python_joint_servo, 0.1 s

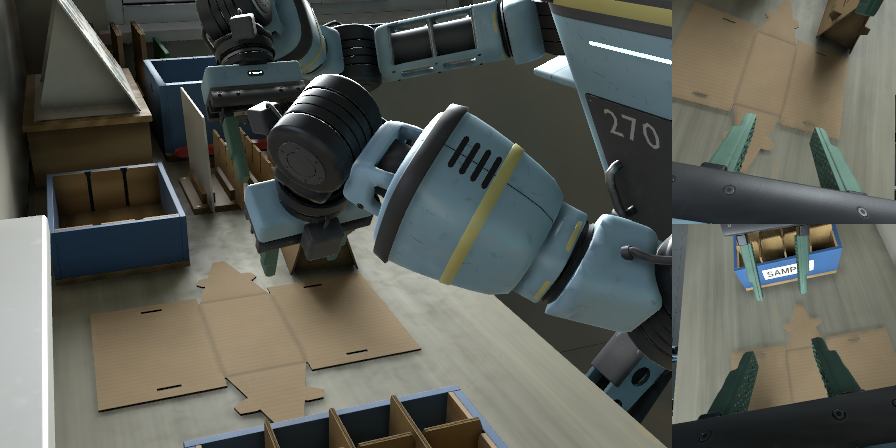R joints 98 37 -53 89 100 -82 139, 570 -120 989, 2 66 -75, 100 -3 0, 56. L joints 95 14 -51 74 -94 88 -40, 580 -2 933, -10 -60 -79, -99 4 10, 56. Torso joints 385. Camera 816 655 1268, -36 -85 -40, -92 39 0
right.servo_j([1.711, 0.642, -0.923, 1.558, 1.741, -1.439, 2.421])
right.gripper.move(0.056)
left.servo_j([1.654, 0.244, -0.886, 1.283, -1.639, 1.543, -0.696])
left.gripper.move(0.056)
torso.move(0.385)

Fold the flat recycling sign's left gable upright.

right.servo_j([1.683, 0.675, -0.961, 1.528, 1.680, -1.466, 2.360])
left.servo_j([1.687, 0.211, -0.954, 1.219, -1.700, 1.561, -0.727])
